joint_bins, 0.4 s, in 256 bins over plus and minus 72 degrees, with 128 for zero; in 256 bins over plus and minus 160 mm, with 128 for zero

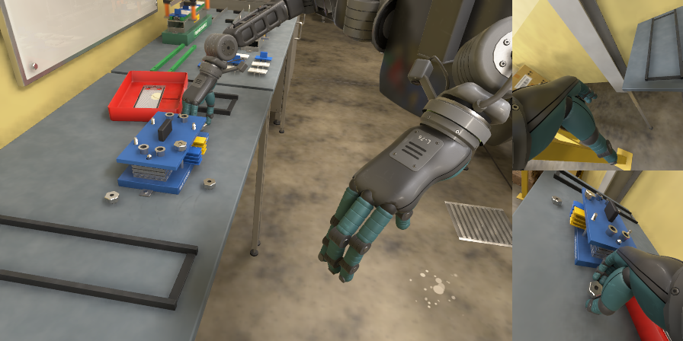R joints 88 110 -109 119 92 -35 -17, 376 -479 14, 0 2 -100, 94 35 0, 38, tips 16 20 124, 23 73 125, 6 73 125, -10 40 66. L joints 59 56 -39 126 57 -98 51, 496 235 229, 0 0 -100, -100 0 0, 96, tips 15 12 123, 21 -106 124, 4 -106 125, -12 -107 122. Torso joints 262. Base. Camera 792 433 533, -46 -69 -56, -85 53 5

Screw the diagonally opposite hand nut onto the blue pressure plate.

128 128 129 129 128 127 128 78 128 132 128 128 125 128 129 125 128 128 128 128 128 128 128 128 128 128 128 255 128 128 128 128 128 128 128 128 128 128 128 128 128 128 128 128
